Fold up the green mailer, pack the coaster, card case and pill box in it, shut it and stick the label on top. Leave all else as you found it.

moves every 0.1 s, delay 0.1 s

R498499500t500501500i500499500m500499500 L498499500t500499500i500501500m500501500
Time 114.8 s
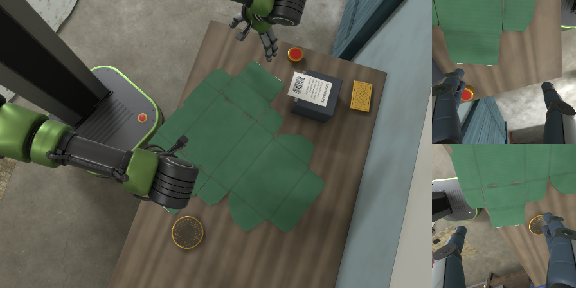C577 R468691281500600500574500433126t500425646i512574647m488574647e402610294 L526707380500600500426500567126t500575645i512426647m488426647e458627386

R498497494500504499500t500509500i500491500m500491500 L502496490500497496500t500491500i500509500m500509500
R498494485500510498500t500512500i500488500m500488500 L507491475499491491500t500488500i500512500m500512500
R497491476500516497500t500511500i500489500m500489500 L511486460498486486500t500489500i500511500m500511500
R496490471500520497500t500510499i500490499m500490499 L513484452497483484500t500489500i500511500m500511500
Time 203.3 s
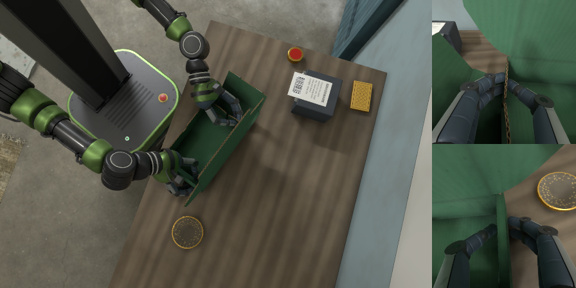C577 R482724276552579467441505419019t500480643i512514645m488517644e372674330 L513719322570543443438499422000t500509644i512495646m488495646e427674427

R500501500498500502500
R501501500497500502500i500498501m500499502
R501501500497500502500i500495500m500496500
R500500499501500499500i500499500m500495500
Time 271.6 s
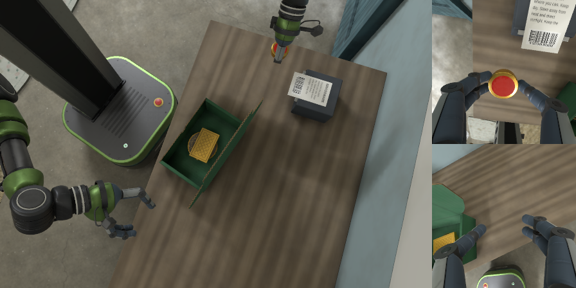C577 R452695253556576468437514424061t500461646i512539647m488538647e361674326 L543700367505600501471502404042t500530645i512472647m488470647e466664406

L438499464500504500500
L441499461499504500500
L445499457499504499500
L449500453499504499500
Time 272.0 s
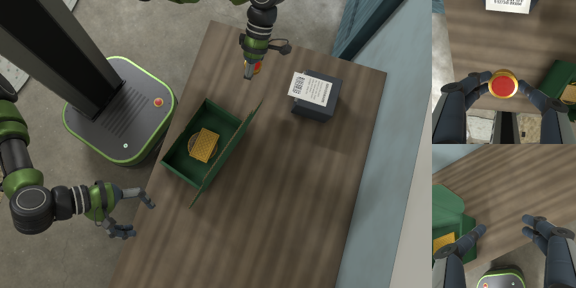C577 R452695253556576468437514424061t500461646i512539647m488538647e361674326 L524700355506600501467503406042t500530645i512472647m488470647e452669405

L454500449499503498500
L457501445498503497500
L460500442498503497500
L461500441498503496500
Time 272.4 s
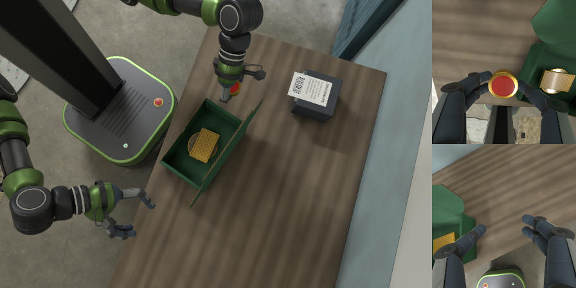C577 R452695253556576468437514424061t500461646i512539647m488538647e361674326 L509701338509600500463503407042t500530645i512472647m488470647e445671403

R499499501 L461501440497503496500
L462501440497503496500
L464503443
L466507447498502498500
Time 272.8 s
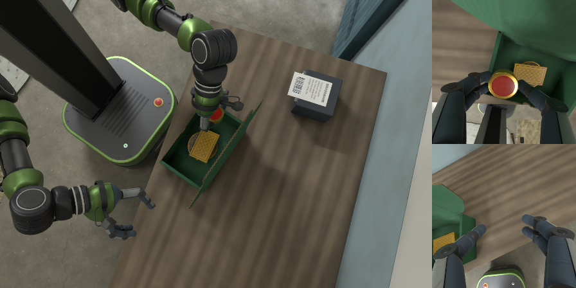C577 R452695253556576468437514424061t500461646i512539647m488538647e361674326 L497701319513599497460503408042t500530645i512472647m488470647e442671398

L474518459500502501500
L482531472501501503500
L490541485502501506500
L495545493502500507500
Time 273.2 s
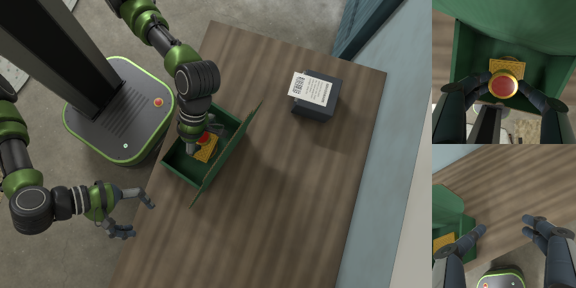C577 R452695253556576468437514424061t500461646i512539647m488538647e361674326 L490708305512599498459503409042t500530645i512472647m488470647e441670392

L499539499502500506500
L500530500501500504500
L500517501
L500508501500500501500
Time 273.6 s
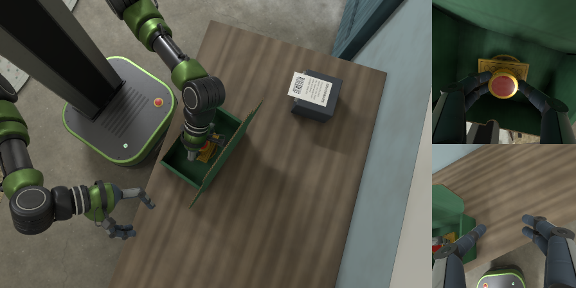C577 R452695253556576468437514424061t500461646i512539647m488538647e361674326 L489720304506600500459502409042t500530645i512472647m488470647e443669391

hold
hold
hold
R503498502497495496500 Lt500492498i500507498m500508498
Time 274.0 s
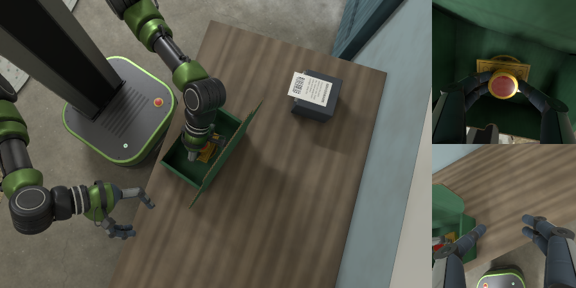C577 R452695253556576468437514424061t500461646i512539647m488538647e361674326 L489721304505600500459502409042t500530645i512472647m488470647e443669390

R506496504495490491500 L499500501t500497500i500502500m500503500
R507495505493485488500 Lt500501500i500499500m500499500
R508494505492484486500 L499496501t500502500i500498500m500498500
R509494505492483486500 L498482501499500497500t500503500i500497500m500497500
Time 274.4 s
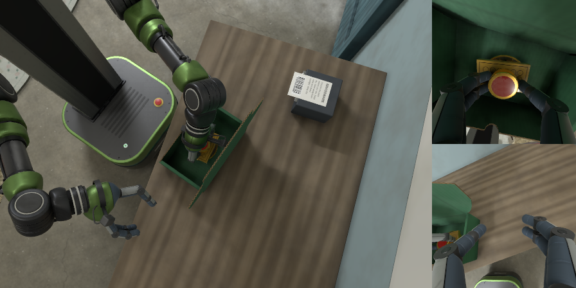C577 R454694254566569470447515417061t500461646i512538647m488538647e361674326 L489721304505600500459502409045t500531646i512471647m488469647e443669390

R509494505491483486500 L498466501497500495500t500504500i500496500m500496500
R509494506491483486500 L498454503496501492500t500508500i500491500m500492500
R509494506491483486500 L499450508495502490500m500494500
R509494506492483485500 L500456519494504488500
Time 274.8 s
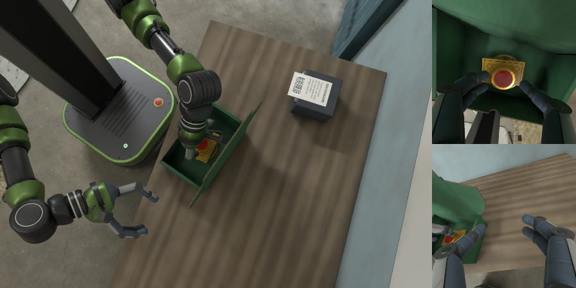C577 R457692256580556478466513407061t500461646i512538647m488538647e362674325 L489711304511599497458502409056t500537646i512465647m488463647e442669392

R510494505492483486500 L503465531492506486500
R510494505492483486500 L505474544490509485500i500499500
R510494505492483486500 L507481553489511483500
R511494504492483486500 L508486558488512483500
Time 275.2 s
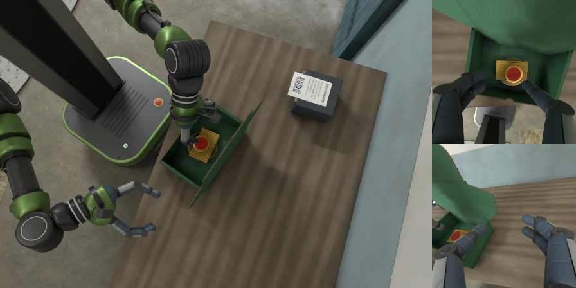C577 R461690257591541490485508401061t500461646i512538647m488538647e364674321 L490700314525596487452500412062t500540645i512461647m488461647e436672400

R513495503493484487500 L509488558488512482500
R518495499494487490500 L511489554488513483500
R524497495495489493500 L513490547487513483500
R530498490497492496500 L516491537486514485500
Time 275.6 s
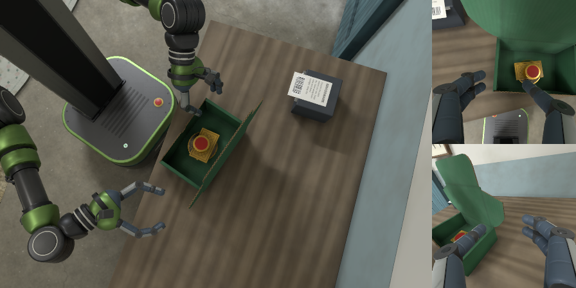C577 R466688258596528503503502400061t500461646i512538647m488538647e368673314 L494696331539587470440499420062t500540645i512461647m488461647e424674417

R532499488499494498500 L518493528485514486500
R524499491 L522493519485514487500
R514499495 L524494512484515487500
L525494508484515488500
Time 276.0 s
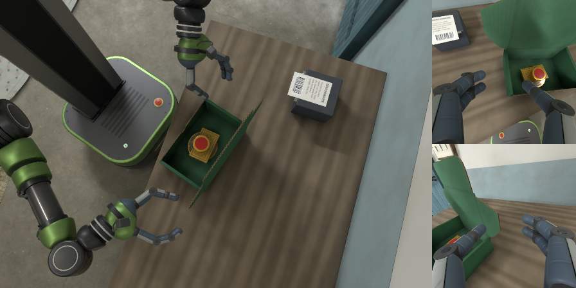C577 R475688255596525509509500400061t500461646i512538647m488538647e375671305 L500693339545574450428497431062t500540645i512461647m488461647e415674422

L526494507483515488500
L526494506483515488500
L527495506483515488500
L527495505484515489500
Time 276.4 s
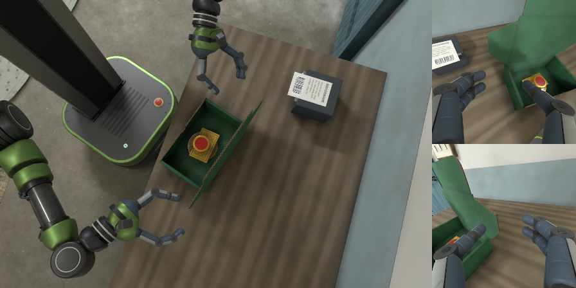C577 R476688254596525509509500400061t500461646i512538647m488538647e376671304 L508691341543557430417495445062t500540645i512461647m488461647e418674419

L527495505484515489500
L527495504484515489500
L527495502485515489500
L528495497487513491500
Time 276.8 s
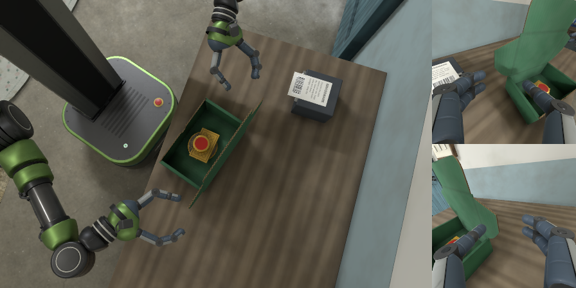C577 R476688254596525509509500400061t500461646i512538647m488538647e376671304 L517690342536538415408498460062t500540645i512461647m488461647e427674416

L529495490490511494500
L530497482494508496500
L528498477497506498500
L520499480
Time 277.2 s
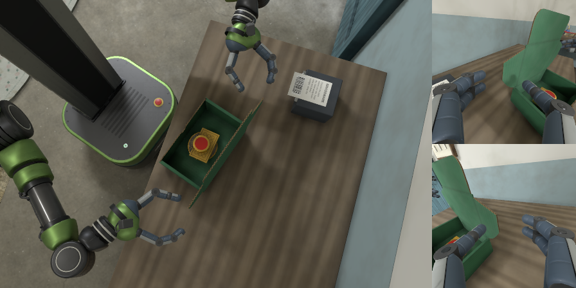C577 R476688254596525509509500400061t500461646i512538647m488538647e376671304 L526688338528526408404501471062t500540645i512461647m488461647e442673413

hold
hold
hold
hold
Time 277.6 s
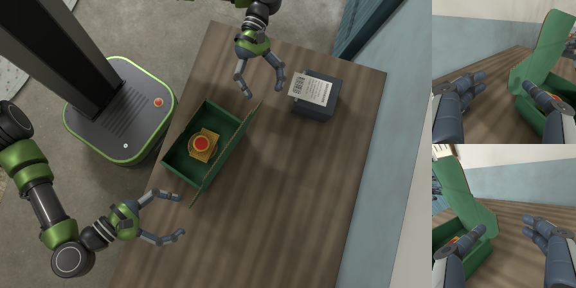C577 R476688254596525509509500400061t500461646i512538647m488538647e376671304 L530688334526526407404501474062t500540645i512461647m488461647e449671411

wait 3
L500499501
hold
hold
R503499504500498500500t500505500i500495500m500495500 L498500497500502500500t500495500i500505500m500505500
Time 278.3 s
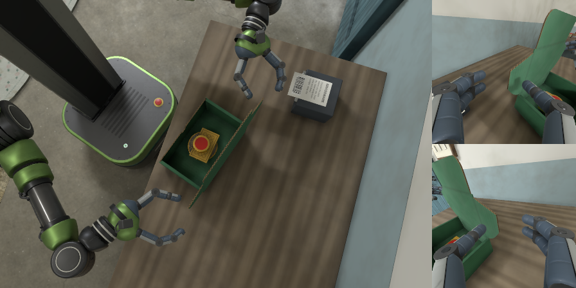C577 R476688254596525509509500400061t500461646i512538647m488538647e376671304 L530688334526526407404501473062t500540645i512461647m488461647e449671411

R506500507500495500500 L496500492500504500500
R510500509500494500500t500505500i500495500m500495500 L495500488500506500500t500495500i500505500m500505500
R511500510499493500500t500505500i500495500m500495500 L494500487500507500500t500495500i500505500m500505500
R511499510499493500500t500505500i500495500m500495500 L494499486500507500500t500495500i500505500m500505500
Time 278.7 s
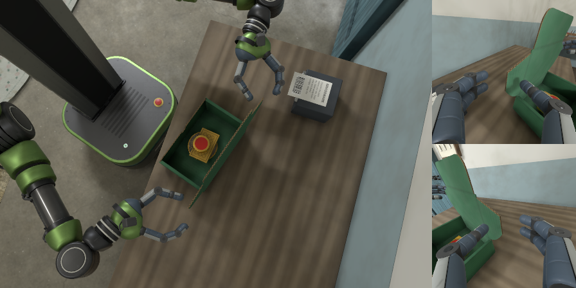C577 R478688256596525514514500401052t500465646i512534647m488534647e377670303 L530689331522526406403501478053t500536646i512466647m488466647e451670410

R511499510500493500500t500505500i500495500m500495500 L494499487500507500500t500495500i500505500m500505500
R510499511500493500500t500505500i500494500m500495500 L494499487500507500500t500495500i500506500m500505500
R510499510500493500500t500505500i500494500m500495500 L494499487500507500500t500495500i500506500m500506500
R510499510500493500500t500505500i500494500m500495500 L494499486500507500500t500495500i500506500m500506500
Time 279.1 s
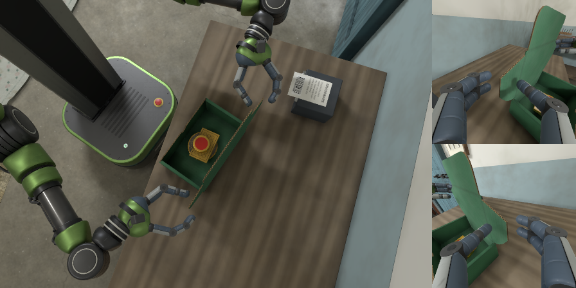C577 R482688260594526521522500402040t500471646i512528647m488528647e380669300 L528689327514526404401501485041t500530646i512472647m488471647e454669408

R510499510500493500500t500505500i500494500m500495500 L495499487500506500500t500495500i500506500m500506500
R507499507t500505500i500494500m500495500 L496500491500505500500t500495500i500506500m500506500
Rt500505500i500494500m500495500 L497499495t500495500i500506500m500506500
R501499502t500505500i500494500m500495500 Lt500495500i500506500m500506500
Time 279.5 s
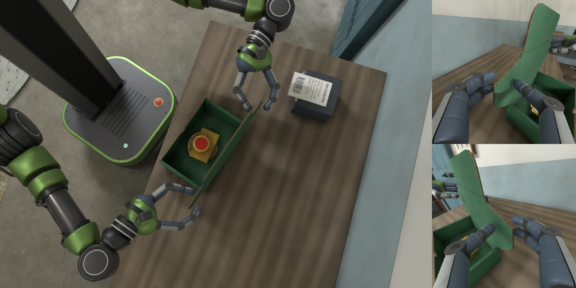C577 R485688262593526527528500404028t500477646i512521647m488523647e384667298 L526689323508526404400501492028t500524646i512478647m488478647e457668406

Rt500505500i500494500m500495500 Lt500495500i500506500m500506500
Rt500505500i500494500m500495500 Lt500495500i500506500m500506500
R499499501t500505500i500494500m500495500 Lt500495500i500506500m500506500
R496499503500502500500t500505500i500494500m500495500 L496500502500497500500t500495500i500506500m500506500
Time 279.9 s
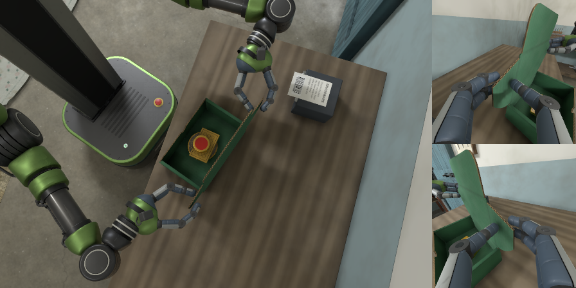C577 R485688263593526527528500404016t500483646i512514647m488517647e384667298 L526688323508526404400501492016t500518646i512485647m488485647e458668405

R493499506500505500500t500505500i500494500m500494500 L493500504500494500500t500495500i500506500m500506500
R491499508500509500500t500505500i500494500m500494500 L489499505500491500500t500495500i500506500m500506500
R491499510500513500500t500505500i500494500m500494500 L488498506500488500500t500495500i500506500m500501500
R492499510500517500500t500503498i500497498m500497498 L487499504500484500500t500497499i500503499m500504498
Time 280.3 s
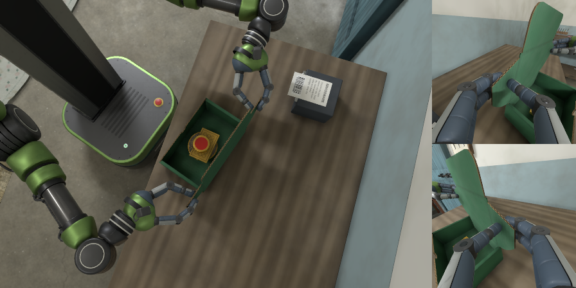C577 R483688264594526522523500403005t500488646i512508647m488512648e381669301 L524689323514526404401501486005t500513646i512492647m488489648e453669407

R493500510500520499500t500509495i500494496m500492496 L488499503500480500500t500492496i500506496m500510495
R494500511500522499500t500514493i500490494m500487494 L488500502499478500500t500487493i500510494m500516493
R494499511500523499500t500514493i500489495m500486494 L488499501499476499500t500487493i500510495m500516493
R494499511500524499500 L487499501499476499500t500487494i500510495m500516493
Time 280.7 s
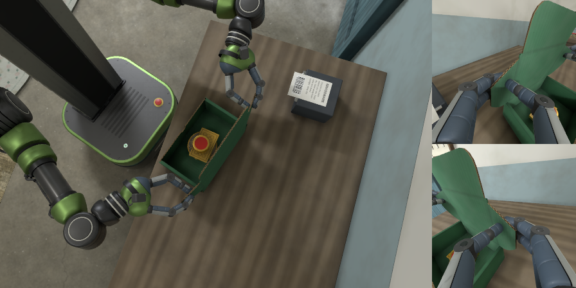C577 R482688267597526501501500400002t500490644i512507646m488512647e373673312 L521689324533526409406501465001t500510644i512494646m488490647e440673411

R495500512500524498500i500489495 L487499501498476499500
R495500513500524497500 L485500500498476499500
R496500515500524497500t500512495 L484500499497476499500
R496500517499521497500 L482500497497479498500
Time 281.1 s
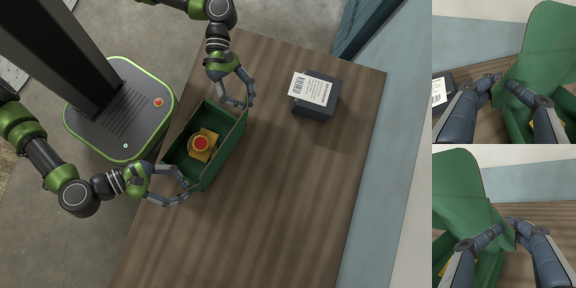C577 R480688270594524476475500403000t500492643i512507646m488511646e363674324 L518689324556525421418501442000t500509644i512494646m488491647e425674416

R498500519499517497500 L481500495497483498500
R500500521499512497500 L481501492498488498500
R503501522499508498500 L481501490498492498500
R507501521499504498500t500510495i500488494 L482501486498496498500
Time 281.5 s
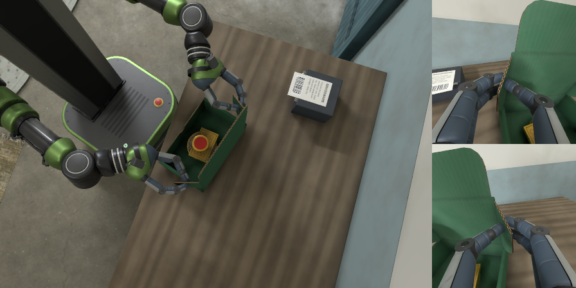C577 R480689275589521459458500409000t500493644i512507646m488509646e353674332 L513689323571522432431501428000t500509644i512494645m488493646e416674422

R509500520499502498500 L484500484i500511496m500511496
R508500515 L488500486499500499500
Ri500487494m500493497 L493500491499501499500m500508496
hold
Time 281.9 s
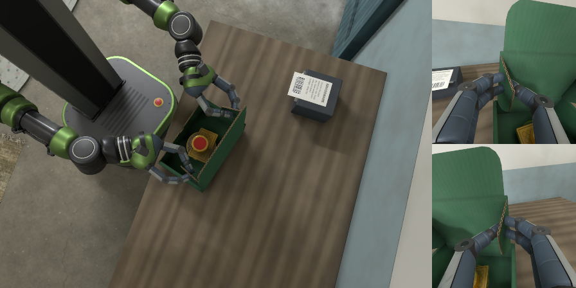C577 R482689280587519455454500411000t500491644i512508646m488506644e350674332 L509689319573519435433501425000t500510645i512493646m488495645e414674425

hold
hold
hold
R495504506499498499500 L492504501500501500500
R488508508499497499500t500512494i500485494m500495498 L487507505500501499500
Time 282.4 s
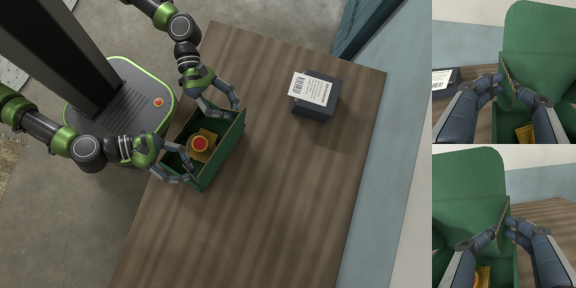C577 R482689280587519455454500411000t500491644i512508646m488506644e350674332 L509689319573518435433500425000t500510645i512492646m488494645e415674425

R482512510499497499500 L482511508500500499500
R480515511499497499500 L480514509500501499500
R481517510499497498500 L481516509499501499500t500487493i500512495m500507497
R483520509499496498500 L483518509498503498500
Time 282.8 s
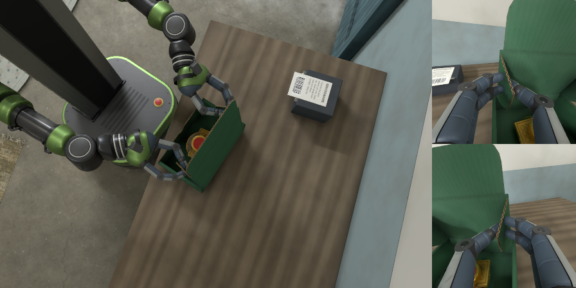C577 R478691282588517456455500411000t500491644i512508646m488507645e347673334 L505691322574517435434501425000t500510645i512492646m488495645e411673428

R484521509499496497500 L484520509498504497500i500514494
R485523508498496497500 L485522509498504497500
R486523507498496497500 L487522509498504497500
R488523504498496497500 L490522508498504498500
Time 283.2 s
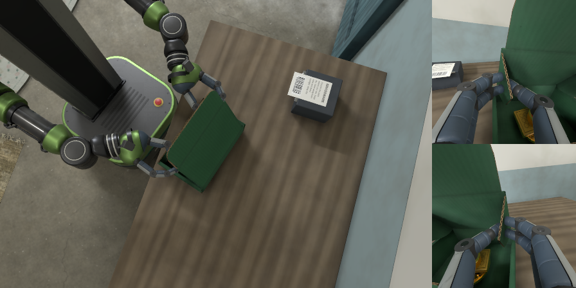C577 R472697285590513458458500409000t500491644i512508645m488507645e343672337 L500696325574513433433501426000t500509644i512492646m488494645e408672431

R489523503499495497500 L492522508498505498500
R490522502499496497500 L493521507498505498500
R494517501 L495516504
R497510501t500512494i500488495 L497510502
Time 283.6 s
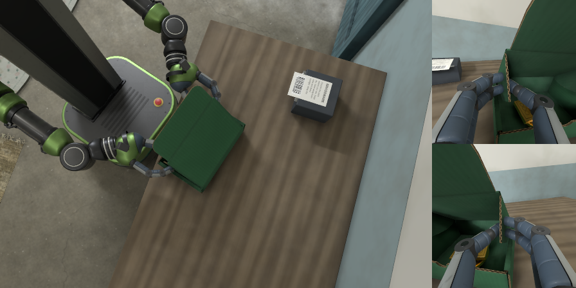C577 R468703286592509462462500408000t500491644i512506645m488507645e343672339 L498703328571509430430500429000t500509644i512493645m488494645e406672431

hold
hold
hold
hold
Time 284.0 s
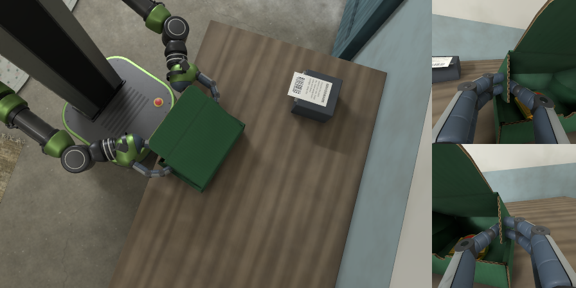C577 R467706286592508462462500407000t500491644i512506645m488507645e344672339 L497705329570508429429501429000t500509644i512493645m488494646e406672431

Rt500506497i500494498m500497499
Rt500501500i500499500m500499500
Rt500499500i500501500m500502500
Rt500497500i500503500m500503500
Rt500496500i500504500m500504500
R500500500500499500500t500492500i500509500m500507500
Ri500510501m500507501
Rt500495501m500506501
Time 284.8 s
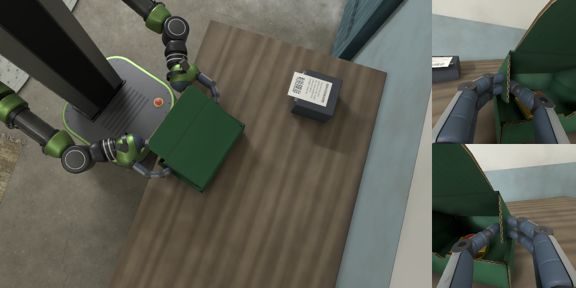C577 R468706286593508463463500407009t500486645i512511646m488512645e344672338 L497705329570508429429501429000t500509644i512494645m488493646e406672431

Ri500504501m500504501 Li500511495m500510496
Ri500501500
R496499502t500499500
R489498506
